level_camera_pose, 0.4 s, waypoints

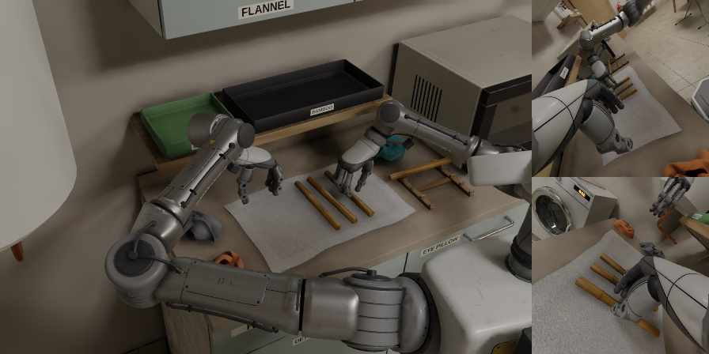R 237 953 1193, -4 100 -2, -86 -5 -50, 19, tips 16 33 134, 24 69 136, 7 69 135, -11 67 131. L -20 813 1003, 0 100 0, -85 0 -53, 60, tips 12 -13 134, 25 -89 135, 6 -89 135, -11 -89 131. Base. Camera 996, 0 61 80, 100 1 0
R559738548496600498414495450019t500500500i500500500m500500500r500500500 L495703501500600500415500447060t500500500i500500500m500500500r500500500 B500500500

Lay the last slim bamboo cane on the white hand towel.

R561733549495600498413495450024t499497501i501502500m500502501r500505500
